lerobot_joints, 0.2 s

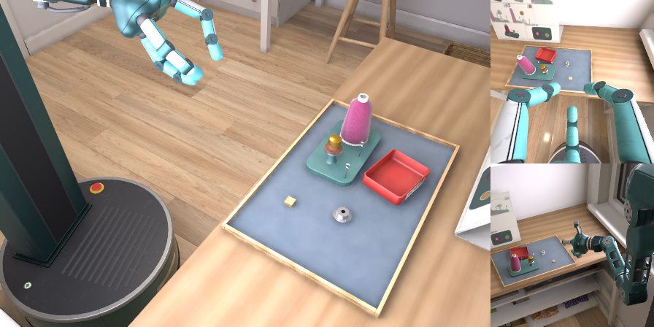R joints 29 -13 113 66 -56 69, 476 -88 1016, 75 -16 -64, -50 -78 -39, 44, tips 0 -31 153, 26 15 152, -26 15 152. Torso joints 831. Base. Camera 698 -591 1368, -20 67 -72, 96 28 -1
{"j1.pos": 28.8, "j2.pos": -13.4, "j3.pos": 112.9, "j4.pos": 65.9, "j5.pos": -56.4, "j6.pos": 68.8, "grip.pos": 30, "thumb_x.pos": 0.0, "thumb_y.pos": -31.0, "thumb_z.pos": 152.6, "index_x.pos": 26.1, "index_y.pos": 15.1, "index_z.pos": 152.2, "middle_x.pos": -26.1, "middle_y.pos": 15.1, "middle_z.pos": 152.2, "t1.pos": 831.4, "forward.pos": 0.0, "left.pos": 0.0, "turn_left.pos": 0.0}

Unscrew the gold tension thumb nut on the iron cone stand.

{"j1.pos": 28.7, "j2.pos": -13.2, "j3.pos": 112.7, "j4.pos": 65.8, "j5.pos": -56.3, "j6.pos": 68.9, "grip.pos": 30, "thumb_x.pos": 0.0, "thumb_y.pos": -31.2, "thumb_z.pos": 152.5, "index_x.pos": 25.5, "index_y.pos": 14.8, "index_z.pos": 152.0, "middle_x.pos": -25.4, "middle_y.pos": 14.8, "middle_z.pos": 152.0, "t1.pos": 831.4, "forward.pos": 47.1, "left.pos": 0.0, "turn_left.pos": -0.1}
